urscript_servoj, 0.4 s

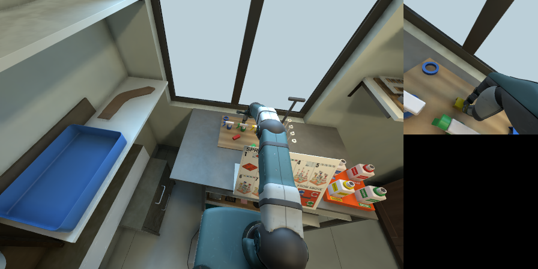R joints 0 79 45 26 10, 804 24 39, -12 11 -99, 98 -14 -13, 0, tips 14 38 124, 18 49 125, 7 44 68. Torso joints 671. Base. Camera 13 187 855, 60 11 -79, 19 -98 0
servoj([-0.0039, 1.3712, 0.7904, 0.4603, 0.1779])
rq_move(255)
set_thumb([0.014, 0.038, 0.124])
set_index([0.018, 0.049, 0.125])
set_middle([0.007, 0.044, 0.068])
set_torso([0.671])
set_base([0.000, 0.000, 0.0000])

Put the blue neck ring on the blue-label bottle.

servoj([0.0591, 1.3623, 0.8149, 0.4473, 0.1750])
set_thumb([0.014, 0.042, 0.122])
set_index([0.018, 0.052, 0.125])
